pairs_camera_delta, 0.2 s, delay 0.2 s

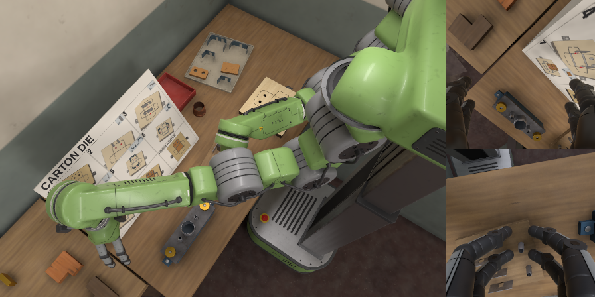R 27 74 1003, 1 43 90, -67 67 -31, 21, tips 18 -18 147, 18 18 147, -18 18 147, -18 -18 146. L -262 207 805, 0 43 90, -18 -89 42, 126, tips 18 74 147, 18 -74 147, -18 -74 147, -18 74 147. Base. Camera 979, 0 -43 -90

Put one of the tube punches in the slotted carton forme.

R: position x=+1 y=+6 z=+12 rotation rx=-0.6 ry=-0.2 rz=+0.1 grip=+1 thumb thumb_x=+0 thumb_y=+0 thumb_z=+0 index index_x=+0 index_y=+0 index_z=+0 middle middle_x=+0 middle_y=+0 middle_z=+0 ring ring_x=+0 ring_y=+0 ring_z=+0 | L: position x=+0 y=+0 z=+0 | base forward=+0 left=+0 turn_left=+0.0
